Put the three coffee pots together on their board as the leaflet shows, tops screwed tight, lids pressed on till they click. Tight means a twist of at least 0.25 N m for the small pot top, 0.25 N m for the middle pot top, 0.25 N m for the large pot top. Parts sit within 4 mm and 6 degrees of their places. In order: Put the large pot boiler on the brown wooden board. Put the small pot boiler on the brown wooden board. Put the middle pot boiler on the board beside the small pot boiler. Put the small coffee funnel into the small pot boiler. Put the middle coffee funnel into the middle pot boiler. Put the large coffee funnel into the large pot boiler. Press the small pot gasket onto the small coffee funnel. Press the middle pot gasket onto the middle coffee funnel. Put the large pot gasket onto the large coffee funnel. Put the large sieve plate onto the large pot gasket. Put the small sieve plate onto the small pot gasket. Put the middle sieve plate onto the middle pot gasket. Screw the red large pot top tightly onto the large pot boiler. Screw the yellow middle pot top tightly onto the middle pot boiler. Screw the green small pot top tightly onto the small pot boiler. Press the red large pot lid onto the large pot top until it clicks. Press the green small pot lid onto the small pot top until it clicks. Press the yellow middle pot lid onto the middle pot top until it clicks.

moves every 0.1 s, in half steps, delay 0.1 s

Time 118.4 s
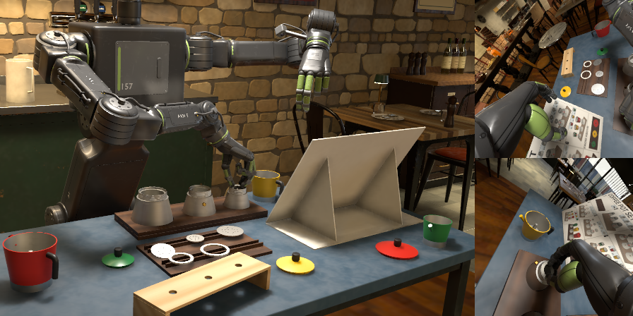C515 R508619639503600501595497530014t516531624i523560625m506560625r490540563l479539557e437565570 L547557614500600500520500598063t515493625i524414625m507414625r490460566l478461560e551533709

R500500504
R496500505t499500501
R493500502r500500502l500500502e503496499
R494498500l500500501
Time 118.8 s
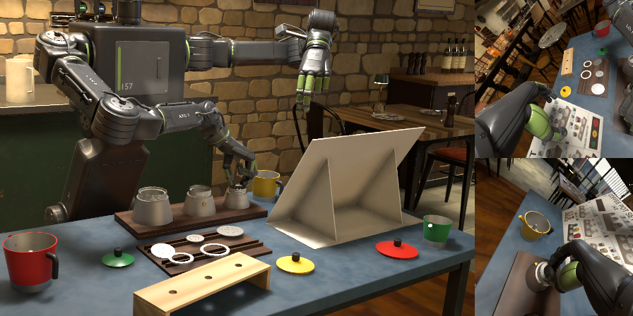C515 R509619640503600501595497530015t514532624i523561625m506562625r490540565l479539559e438565571 L547557614499600500520500598063t515493625i524414625m507414625r490460566l478461560e551533709

R496496499t501493500i500507500m500506500
R498492499t501482500i500515501m500514501
R498488499
Rt500489499m500509500
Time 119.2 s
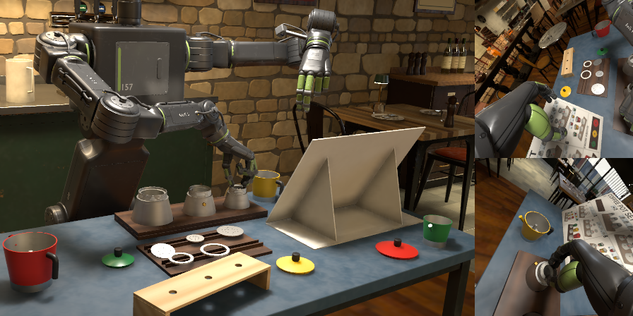C515 R509618640503600501595497530026t515527625i523568625m506568625r490540566l479539560e438564570 L547557614499600500520500598063t515493625i524414625m507414625r490460566l478461560e551533708

Rt500498500
Rt500501500
hold
hold
R496492499
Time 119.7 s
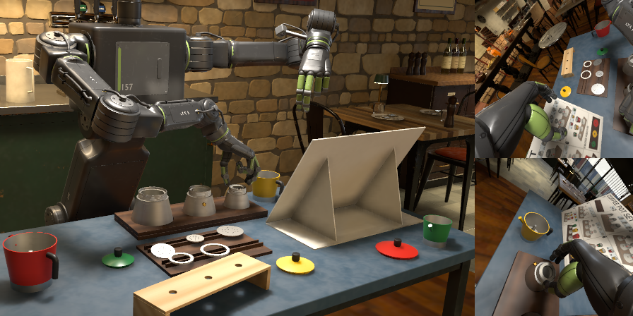C515 R509617640503600501595497530044t515517625i523576626m506576625r490540566l479539560e438564570 L547557614500600500520500598063t515493625i524414625m507414625r490460566l478461560e551533708

R495486491500502500500
R489480474500506500500
R482476452500510500500t500495500i500506500m500505500
R474474425500514500500t500491500i500509500m500509500
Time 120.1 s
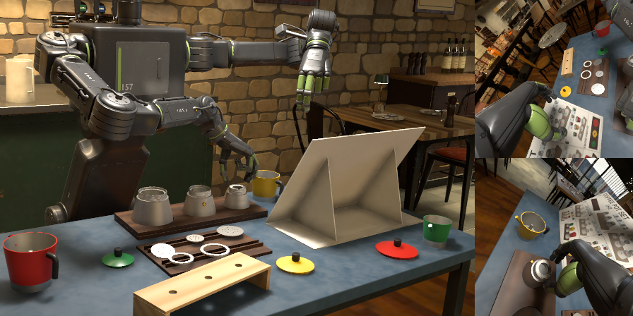C515 R507614636503600501596497527044t515517625i523576626m507577625r490540566l479539560e436563568 L547557614499600500520500598063t515493625i524414625m507414625r490460566l478461560e551533708

R466474405500518500500
R462476395500522500500e428472448
R463476391500524500500
R464480389500522500500
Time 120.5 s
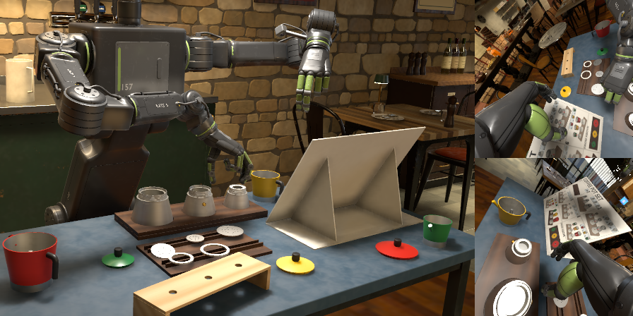C515 R500608611504600501599496510062t515509625i523585626m507585625r490540566l479539560e418557555 L547557614500600500520500598063t515493625i524414625m507414625r490460566l478461560e551533709

R462486388500522500500
R461496390497522501500
R463504391499522502500e427488482
R463518391500522500500e430492487
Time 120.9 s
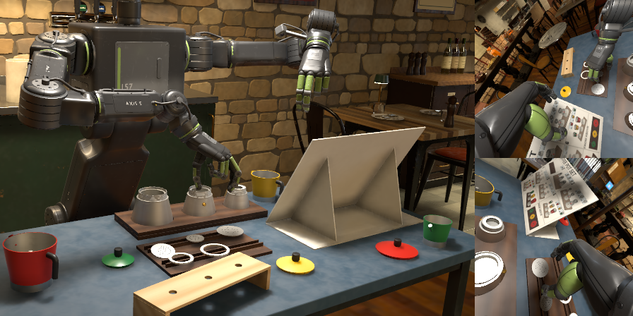C515 R492608587503600500600497494062t515508625i523585626m507585625r490540566l479539560e400554549 L547557614499600500520500598063t515493625i524414625m507414625r490460566l478461560e551533709

R464530394500524500500e432502493
R463542397500524500500e442510499
R465546398498522499500e450512502
R466550401498522499500e460512504
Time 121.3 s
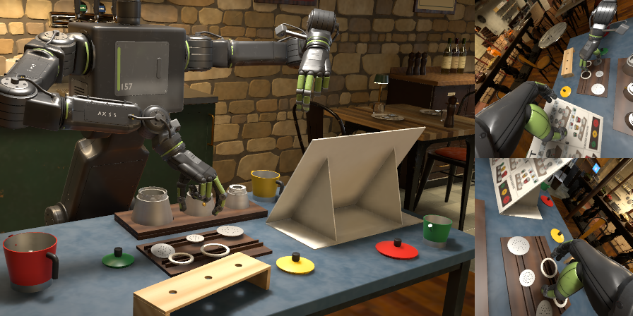C515 R484616564503600499597497477062t515508625i523585626m507585625r490540566l479539560e387555548 L547557614500600500520500598063t515493625i524414625m507414625r490460566l478461560e551533709

R469548408500520500500
R475544428500516500500
R481538450498512499500
R489524472498508499500
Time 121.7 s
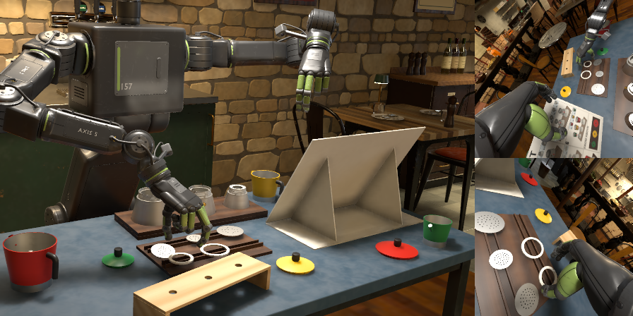C515 R479626548503600499594497465062t515508625i523585626m507585625r490540566l479539560e381558549 L547557614500600500520500598063t515493625i524414625m507414625r490460566l478461560e551533709

R494512489
R498504499
hold
hold
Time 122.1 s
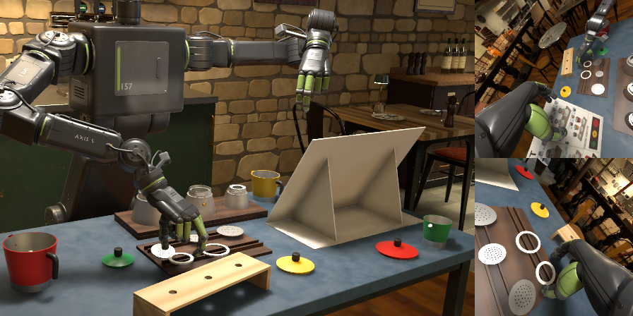C515 R479628546503600499593496463062t515508625i523585626m507585625r490540566l479539560e381559550 L547557614500600500520500598063t515493625i524414625m507414625r490460566l478461560e551533709

hold
R497498501
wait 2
R497502501
R497508501
R497516501
R497522501
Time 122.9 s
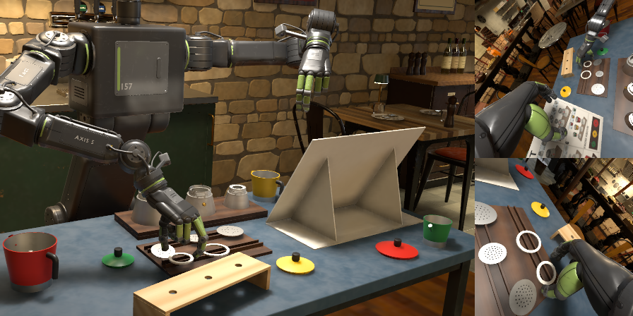C515 R479630546503600499593496463062t515508625i523585626m507585625r490540566l479539560e381560550 L547557614500600500520500598063t515493625i524414625m507414625r490460566l478461560e551533709

R497520501
R497512501t500505500i500497500m500495500
R497504501
R499500502500502500500t500505500m500495500
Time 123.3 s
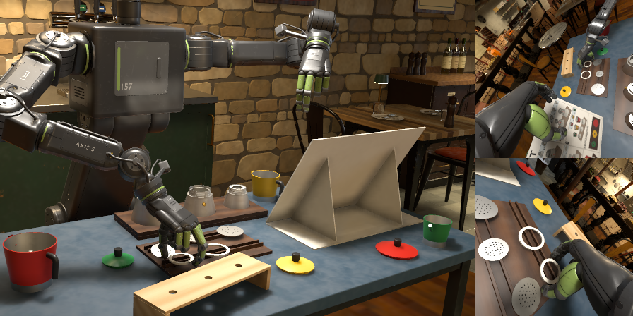C515 R479634546503600499593497463061t515509625i523585626m507585625r490540566l479539560e382562551 L547557614500600500520500598063t515493625i524414625m507414625r490460566l478461560e551533709

R499498502500504500500t500503500i500496500m500497500
Rt500503500i500499500r500500499l500500499
Rr500500498l500500498
Rt500503500i500499500m500498500r500500497
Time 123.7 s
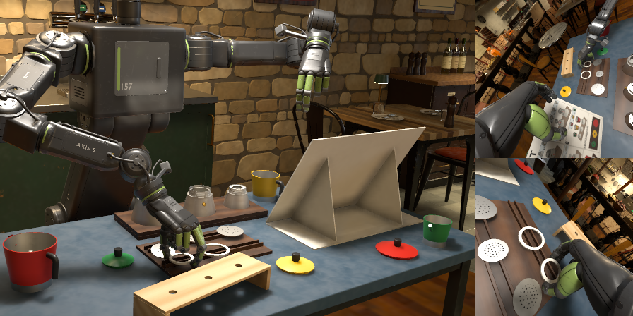C515 R479634547503600499592497462051t515514625i523581626m506580625r490540564l478539558e382562551 L547557614500600500520500598063t515493625i524414625m507414625r490460566l478461560e551533709

Rl501501498
Rt500503500m500497500r500501498l501501498
R497496501t500504499i500498499r500501498
R497492501l500500499
R497486501m500497499
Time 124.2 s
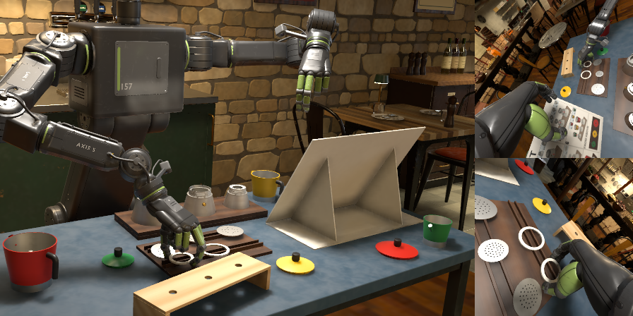C515 R479633547503600499592497462050t515514624i523580625m506579626r491541562l479540556e382562551 L547557614500600500520500598063t515493625i524414625m507414625r490460566l478461560e551533709

R497474512500502500500t500503500i500499500
R500462528
R502452550500504500500
R502446572500504500500t500504500e513486494
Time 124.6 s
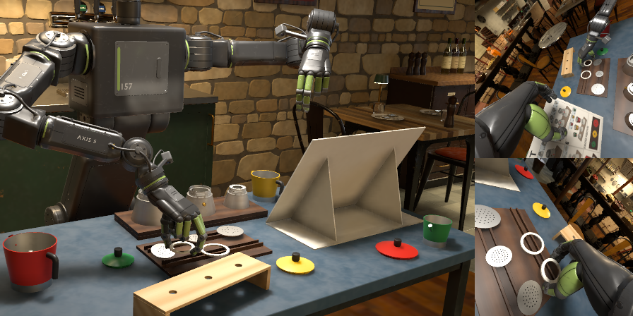C515 R479627551503600498592497461050t515514624i523579625m506579625r491541562l479540556e381561550 L547557614500600500520500598063t515493625i524414625m507414625r490460566l478461560e551533709

R504442589500506500500e524488494
R504444598500506500500e535500499
R505452603500506500500
R506462605502506501500
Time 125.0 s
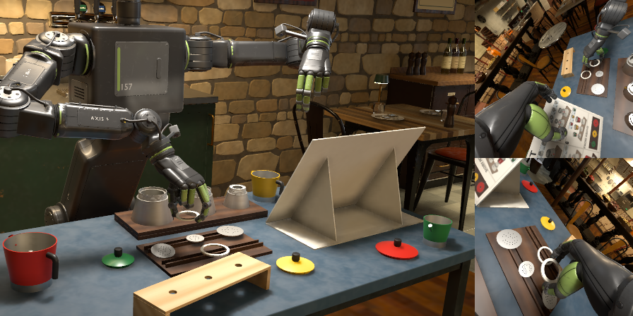C515 R480614573503600498590496456050t515514624i523579625m506579625r491541562l479540556e388560550 L547557614500600500520500598063t515493625i524414625m507414625r490460566l478461560e551533709

R506476610502506501500
R505488614499506502500t500503500m500498500
R505494614499506502500e594530528
R505498614500506500500e599530539
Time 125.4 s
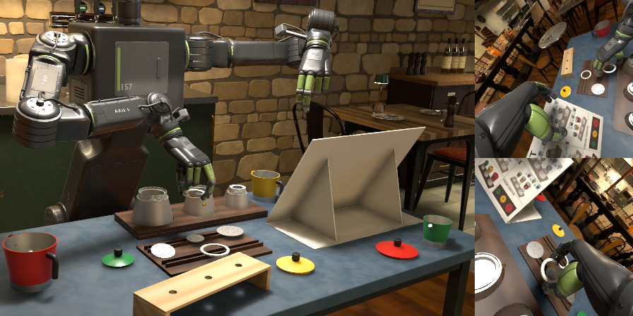C515 R482611594503600498588497452050t515514625i523579625m506579625r491541562l479540556e400565552 L547557614500600500520500598063t515493625i524414625m507414625r490460566l478461560e551533709

R504500611500506500500
R504502605500504500500
R502506582500504500500
R501510558
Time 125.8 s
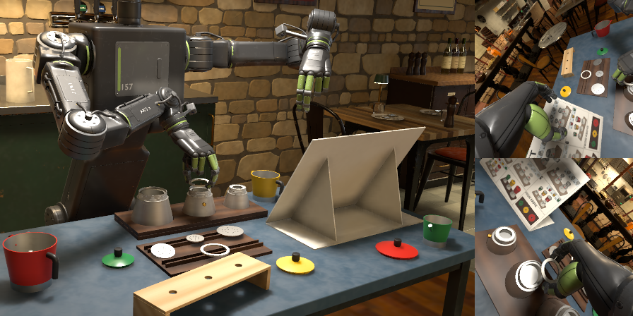C515 R483612619503600498586497448050t515514625i523579625m506579625r491541562l479540556e424574566 L547557614499600500520500598063t515493625i524414625m507414625r490460566l478461560e551533709

R499510530
R497510512
Rr499500501l500500501
hold
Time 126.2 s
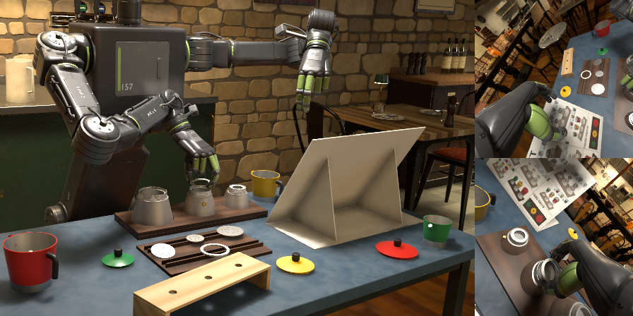C515 R484614623502600498585497448050t515514625i523579625m506579625r490541562l479540556e427576569 L547557614500600500520500598063t515493625i524414625m507414625r490460566l478461560e551533708

hold
hold
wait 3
R496500499497502501500
R497502501497502503500
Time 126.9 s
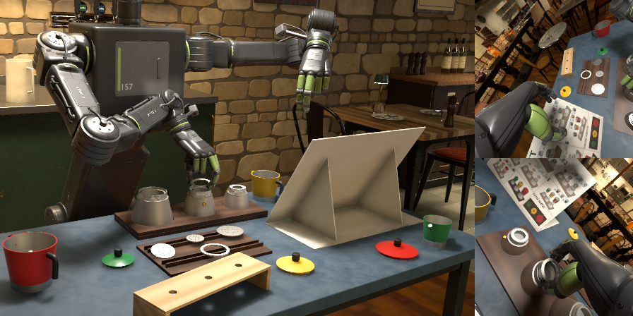C515 R484614623502600497585497448050t515514625i523579625m506579625r490541563l478540557e427576569 L547557614499600500520500598063t515493625i524414625m507414625r490460566l478461560e551533709

R497504501497500503500
R497504501495500502500
R497504501
R497504501
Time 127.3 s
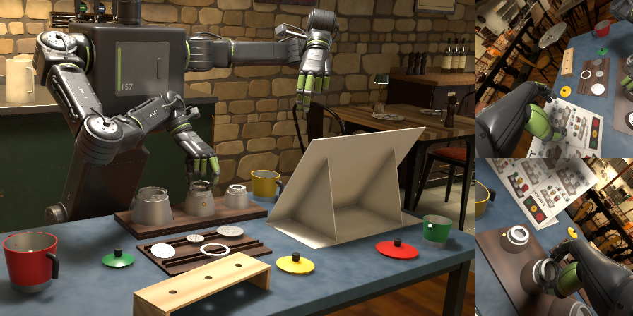C515 R484615623500600494585497448050t515514625i523579625m506579625r490541563l478540557e429577571 L547557614499600500520500598063t515493625i524414625m507414625r490460566l478461560e551533709

R496504500t500502500i501500500
Rt500501500i501500500m500499500
R498498499500502500500t500499500i500501500m500501500
R498496499t500497500i499503500m500504500e506492500
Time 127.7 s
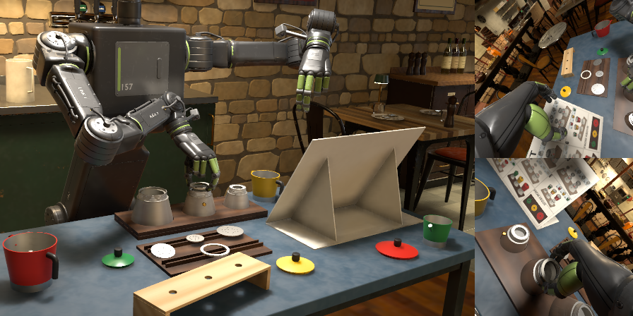C515 R483616623500600494585497448051t515514625i524580625m506579625r490541563l478540557e428577571 L547557614500600500520500598063t515493625i524414625m507414625r490460566l478461560e551533708

R497496501t500495500i499506500m500506500
R497496501t500494500i500506500m500506500r500500501l500500501
R497496501r500500502
Rt500498500l500500502
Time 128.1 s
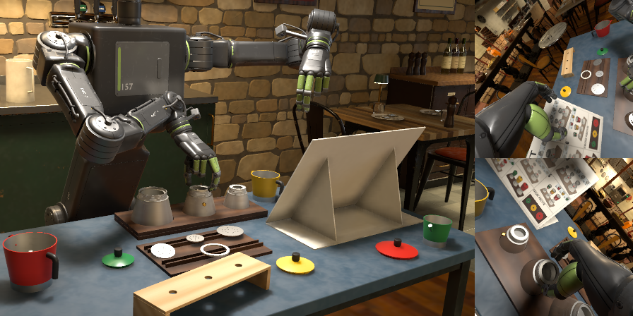C515 R484616623500600494585497447063t515508625i524586625m507586625r490541564l478540558e429576570 L547557614499600500520500598063t515493625i524414625m507414625r490460566l478461560e551533708

Rr500500502
hold
Rl501499501
R496496499t500505500i500494500m500494500
R496494499505500498500t500511500i500488500m500488500
R496492499509502495500t500511500i500488500m500488500
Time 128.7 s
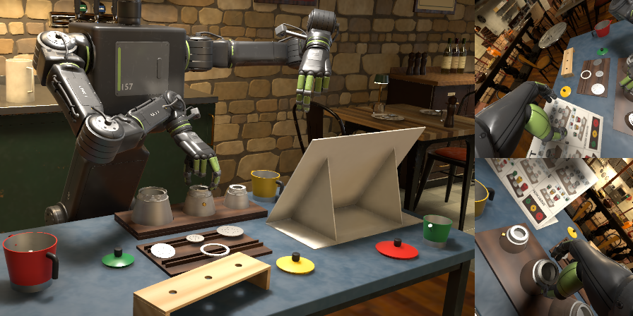C515 R484615623501600496585497447055t515511625i524581625m507581626r490540566l479539560e428576570 L547557614499600500520500598063t515493625i524414625m507414625r490460566l478461560e551533709

R496496499506500496500t500511500i500488500m500488500
R496502499t500510500i500495500m500494500
R498504499500498500500t500503500i500495500m500495500
R497506501t500504500i500497500m500497500
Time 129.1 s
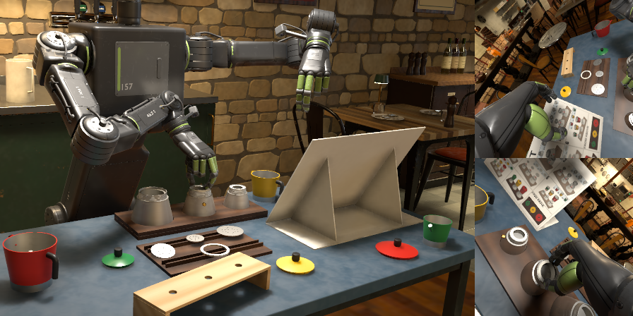C515 R484615623503600499585497447032t515523625i524571625m506570625r490540566l479539560e427576569 L547557614500600500520500598063t515493625i524414625m507414625r490460566l478461560e551533709

R497504503t500502499i500498500m500498500
R496504505t500504499i500498500m500497500r500500498l500500498
R495500502t500502500i500499500m500499500r500500501l501500500
R494500500r500500501l500500501
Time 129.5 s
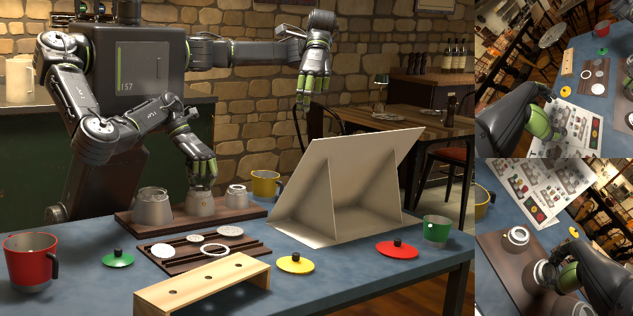C515 R483616624502600499585497447028t515525624i524568625m506567625r490540565l479539559e427577569 L547557614499600500520500598063t515493625i524414625m507414625r490460566l478461560e551533709

R497500497m500501500l500500501
R500500496
R501500498
R502500501
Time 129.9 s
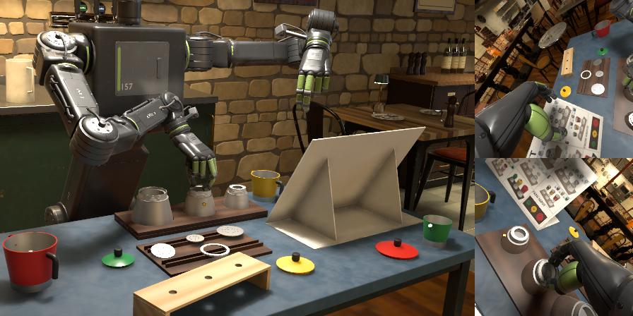C515 R483616623502600499585497447028t516525625i524567625m506568625r490540566l478539560e426577569 L547557614500600500520500598063t515493625i524414625m507414625r490460566l478461560e551533709

R499500504
hold
R496498500
R496496499t501496500i500506500m500506500
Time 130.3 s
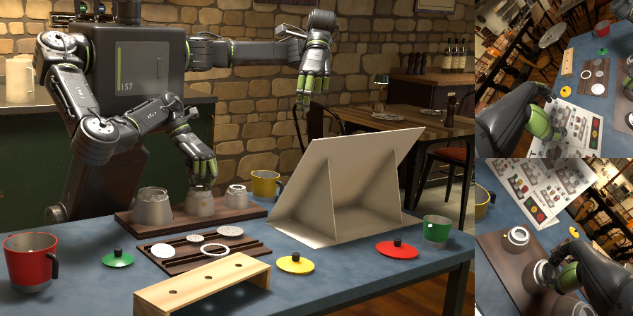C515 R484616624502600499585497447028t514525625i524567625m506568625r490540566l478539560e427577569 L547557614499600500520500598063t515493625i524414625m507414625r490460566l478461560e551533708

R496492499t500486500i500514500m500514500
R498486499
hold
R497494501i500503500
